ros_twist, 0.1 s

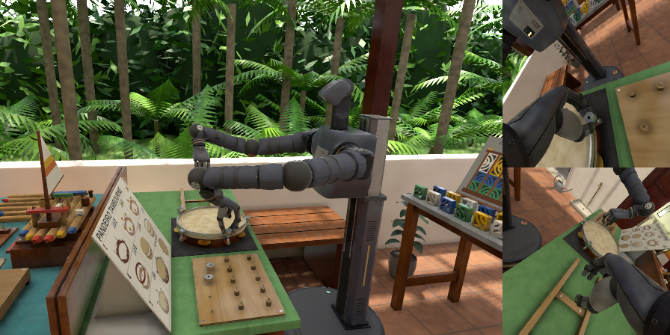R 597 -226 128, 0 0 -100, -20 98 0, 38, tips 15 20 124, 24 73 125, 6 73 125, -10 40 66, -22 39 59. L 532 242 70, 0 0 -100, 91 40 0, 16, tips 15 -30 124, 24 -62 125, 6 -60 124, -10 -43 56, -22 -42 51. Base. Camera 652 1300 581, -17 -95 -26, -99 17 4

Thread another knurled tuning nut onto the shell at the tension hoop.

right_twist: {linear: {x: 0.000, y: 0.000, z: 0.000}, angular: {x: 0.00, y: 0.00, z: 0.00}}
right_gripper: {position: 0.038}
right_thumb: {thumb_x: 0.000, thumb_y: 0.000, thumb_z: 0.000}
right_index: {index_x: 0.000, index_y: 0.000, index_z: 0.000}
right_middle: {middle_x: 0.000, middle_y: 0.000, middle_z: 0.000}
right_ring: {ring_x: 0.000, ring_y: 0.000, ring_z: 0.000}
right_little: {little_x: 0.000, little_y: 0.000, little_z: 0.000}
left_twist: {linear: {x: 0.010, y: -0.001, z: 0.005}, angular: {x: -0.01, y: -0.02, z: 0.01}}
left_gripper: {position: 0.001}
left_thumb: {thumb_x: 0.000, thumb_y: 0.000, thumb_z: 0.000}
left_index: {index_x: 0.000, index_y: 0.000, index_z: 0.000}
left_middle: {middle_x: 0.000, middle_y: 0.000, middle_z: 0.000}
left_ring: {ring_x: 0.000, ring_y: 0.000, ring_z: 0.000}
left_little: {little_x: 0.000, little_y: 0.000, little_z: 0.000}
cmd_vel: {linear: {x: 0.000, y: 0.000}, angular: {z: 0.00}}
